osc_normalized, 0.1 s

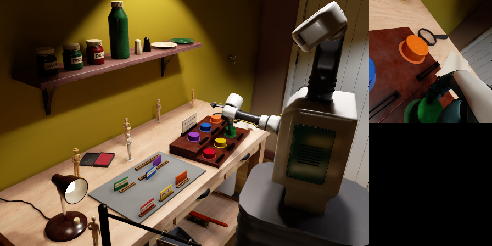R 396 -680 942, -2 -3 -100, 25 -97 3, 47, tips 14 14 124, 24 75 125, 5 77 125, -10 43 56, -22 42 51. Base. Camera -5 844 1684, 36 -83 -42, -91 -41 2

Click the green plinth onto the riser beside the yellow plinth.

[-0.001, -0.002, -0.012, 0.000, 0.000, 0.000, 0.32, 0.000, 0.000, 0.000, 0.000, 0.000, 0.000, 0.000, 0.000, 0.000, 0.000, 0.000, 0.000, 0.000, 0.000, 0.000, 0.000, 0.000, 0.000]
